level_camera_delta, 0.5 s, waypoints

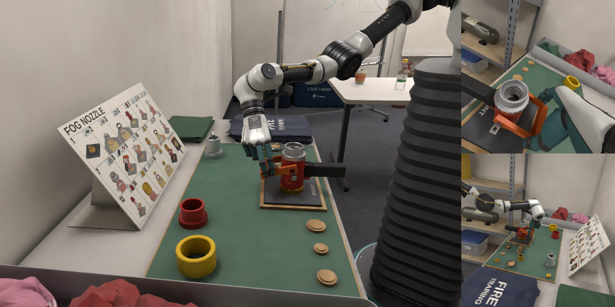R 98 386 768, 23 97 -2, -11 0 -99, 76, tips 15 2 124, 23 93 125, 6 93 125, -10 42 56, -22 42 51. Base. Camera 490, -1 42 91, 100 2 0

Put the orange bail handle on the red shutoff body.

R505492499502500519485t503546493i499475499m500478497r500500500l501499500 B500500500
